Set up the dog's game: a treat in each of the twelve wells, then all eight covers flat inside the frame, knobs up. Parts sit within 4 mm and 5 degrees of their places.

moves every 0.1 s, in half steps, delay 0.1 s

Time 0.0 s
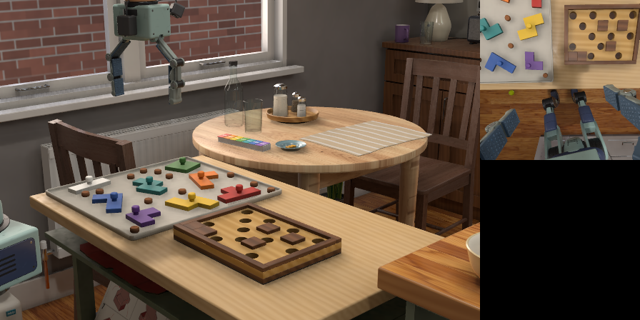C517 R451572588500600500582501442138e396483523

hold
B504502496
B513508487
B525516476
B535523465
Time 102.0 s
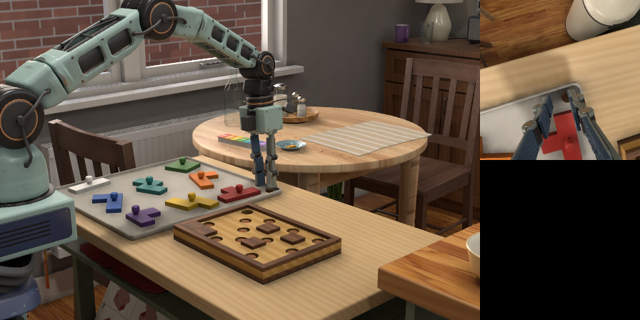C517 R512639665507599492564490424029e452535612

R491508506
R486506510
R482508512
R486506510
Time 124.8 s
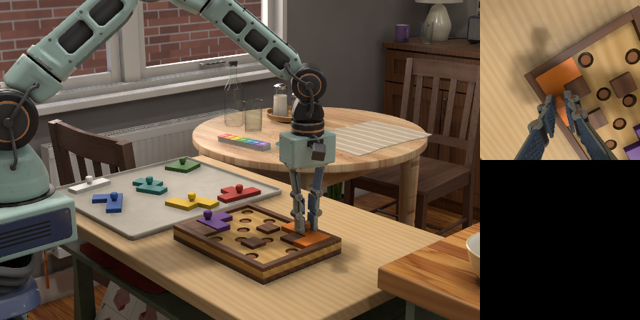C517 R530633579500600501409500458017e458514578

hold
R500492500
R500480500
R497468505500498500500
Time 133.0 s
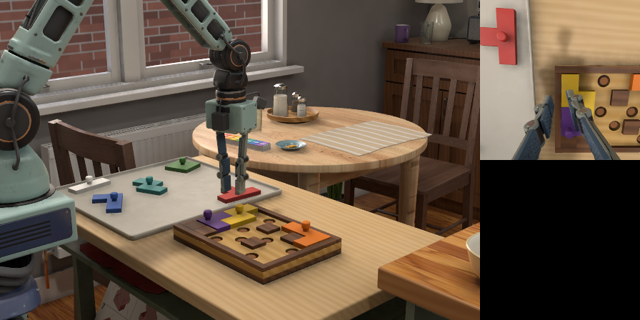C517 R492625617501600500583499444025e438497576

R464500599
R464502599
R465500602502502501500
R466500600
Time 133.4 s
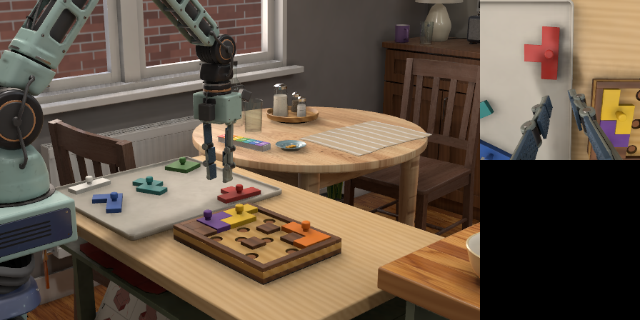C517 R484625639500600499582499443032e437500587

R464500599
R464500599
R463500601
R465502602
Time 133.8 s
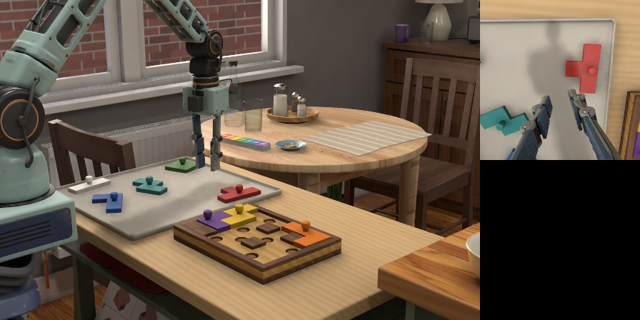C517 R476625661500600499582500443032e435506598

R466502600
R463500601
R462500602
R463502601
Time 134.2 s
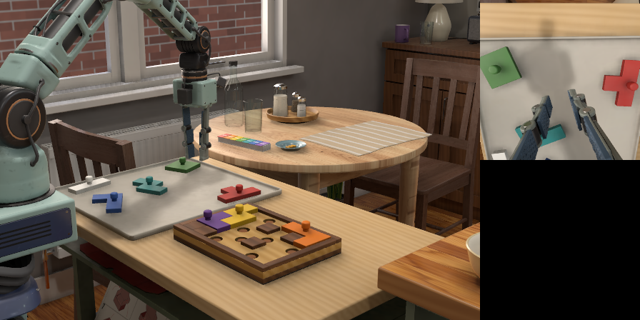C517 R468625683500600499582500443032e433515611

R466508600502502501500
R467522599
R466534593
R475534570
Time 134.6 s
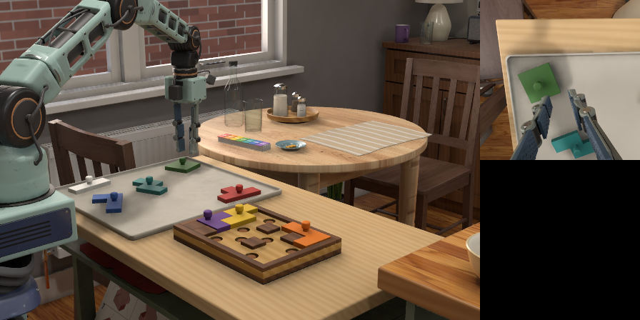C517 R460628704499600499582500442032e431531624

R485524543
R495512521
hold
hold
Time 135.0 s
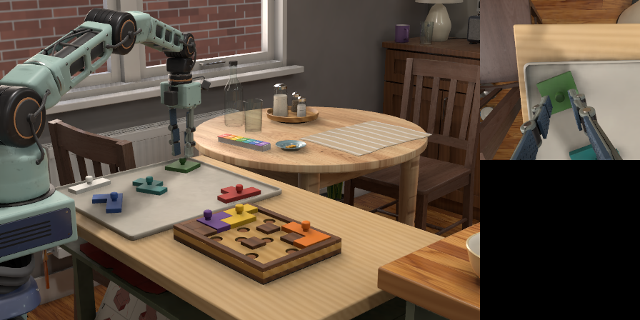C517 R457632712499600499582500442032e428545632

hold
hold
R500512500
R500522500
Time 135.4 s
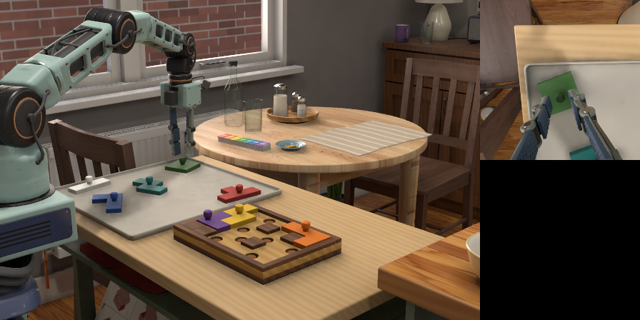C517 R457632712499600500582501442032e428544632

R498526499
R498522499
R500516500
R502508501500500500481
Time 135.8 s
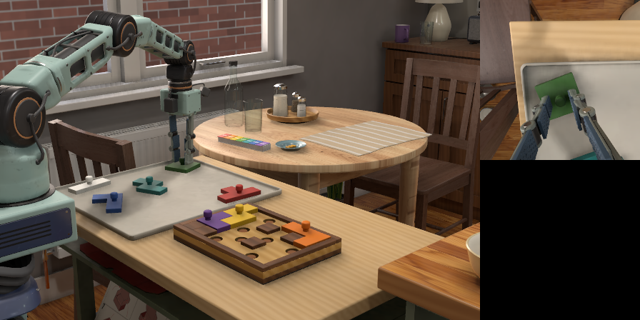C517 R457638712499600500582501442032e429546632

hold
hold
hold
hold
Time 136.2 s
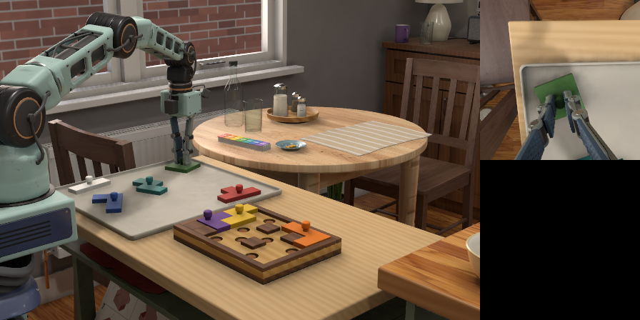C517 R457638712499600500582501442016e429547632

hold
R499498497500500500495
R506488485
R514472466500502500500
R524452436500506500500
